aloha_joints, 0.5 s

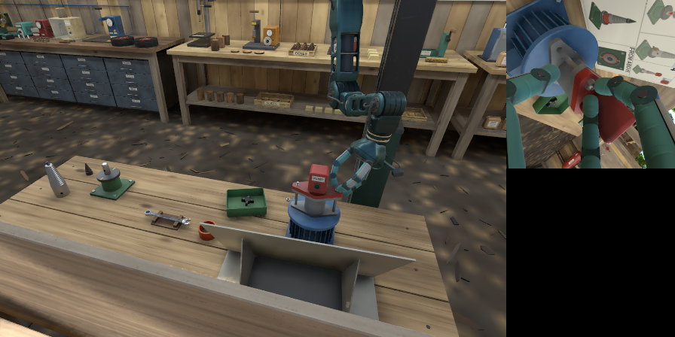R joints -117 12 100 -4 -110 70, -9 400 209, 48 50 -72, 50 52 69, 33, tips 0 -47 153, 12 7 153, -12 7 152. Torso joints 833. Base. Camera 3 1066 692, 29 -78 -56, -94 -34 -1
[-2.044, 0.205, 1.746, -0.065, -1.924, 1.213, 0.22, 0.000, -0.047, 0.153, 0.012, 0.007, 0.153, -0.012, 0.007, 0.152, 0.833, 0.000, 0.000, 0.000]

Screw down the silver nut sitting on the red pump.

[-2.061, 0.306, 1.564, -0.067, -1.867, 1.540, 0.21, 0.000, -0.047, 0.153, 0.009, 0.005, 0.150, -0.012, 0.006, 0.153, 0.833, 0.000, 0.000, 0.000]
